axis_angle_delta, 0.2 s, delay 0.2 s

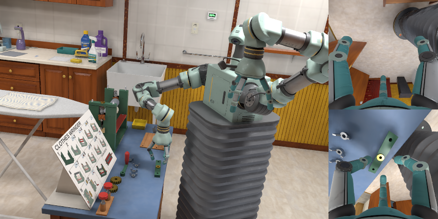R 340 -66 67, 0 0 -100, -91 41 0, 59, tips 0 -38 147, 32 19 146, -32 19 146. L 271 411 528, 0 0 -100, 0 -100 0, 142, tips 0 82 147, 71 -41 147, -71 -41 147. Base. Camera 898 1199 840, -38 -86 -35, -93 37 9

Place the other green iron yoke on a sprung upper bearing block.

right position: -0.1 0.1 -0.7; rotation: 0.60 0.21 0.77 0.6; gripper: 5.9; thumb: 0.0 -0.1 0.0; index: 0.0 0.0 0.0; middle: 0.0 0.0 0.0
left position: 0.0 -0.1 0.0; rotation: 0.70 0.69 -0.20 0.1
base: 0.0 0.0 0.0
